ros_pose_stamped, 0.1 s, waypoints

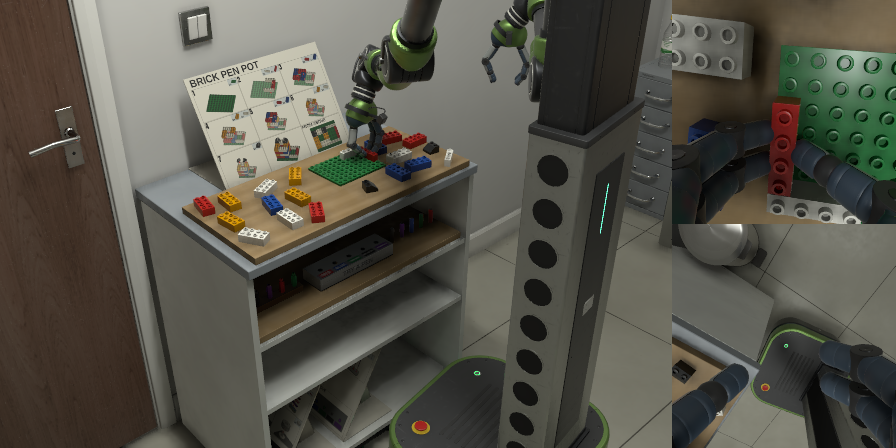R 285 -396 205, 0 0 -100, -87 -50 0, 46, tips 0 -32 145, 12 31 147, -12 31 147. L 505 -87 45, -5 -12 -99, 15 98 -13, 9, tips 0 12 143, 12 -14 145, -12 -13 146. Base. Camera -683 1331 930, 58 -63 -51, -75 -66 -3
right_pose: {position: {x: 0.2847, y: -0.3959, z: 0.2048}, orientation: {x: -0.866, y: 0.500, z: 0.001, w: 0.000}}
right_gripper: {position: 0.0460}
right_thumb: {thumb_x: 0.0000, thumb_y: -0.0321, thumb_z: 0.1453}
right_index: {index_x: 0.0115, index_y: 0.0310, index_z: 0.1466}
right_middle: {middle_x: -0.0115, middle_y: 0.0310, middle_z: 0.1465}
left_pose: {position: {x: 0.5048, y: -0.0873, z: 0.0453}, orientation: {x: -0.077, y: -0.995, z: 0.063, w: 0.019}}
left_gripper: {position: 0.0085}
left_thumb: {thumb_x: 0.0000, thumb_y: 0.0124, thumb_z: 0.1427}
left_index: {index_x: 0.0115, index_y: -0.0135, index_z: 0.1454}
left_middle: {middle_x: -0.0115, middle_y: -0.0128, middle_z: 0.1459}
base: {forward: 0.0000, left: 0.0000, turn_left: 0.000}

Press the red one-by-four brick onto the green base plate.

right_pose: {position: {x: 0.2864, y: -0.3961, z: 0.2042}, orientation: {x: -0.866, y: 0.500, z: 0.004, w: 0.002}}
right_gripper: {position: 0.0461}
right_thumb: {thumb_x: 0.0000, thumb_y: -0.0321, thumb_z: 0.1454}
right_index: {index_x: 0.0115, index_y: 0.0316, index_z: 0.1465}
right_middle: {middle_x: -0.0115, middle_y: 0.0316, middle_z: 0.1465}
left_pose: {position: {x: 0.5034, y: -0.0869, z: 0.0437}, orientation: {x: -0.076, y: -0.995, z: 0.059, w: 0.021}}
left_gripper: {position: 0.0000}
left_thumb: {thumb_x: 0.0000, thumb_y: 0.0134, thumb_z: 0.1427}
left_index: {index_x: 0.0115, index_y: -0.0126, index_z: 0.1454}
left_middle: {middle_x: -0.0115, middle_y: -0.0119, middle_z: 0.1459}
base: {forward: 0.0003, left: 0.0003, turn_left: 0.001}
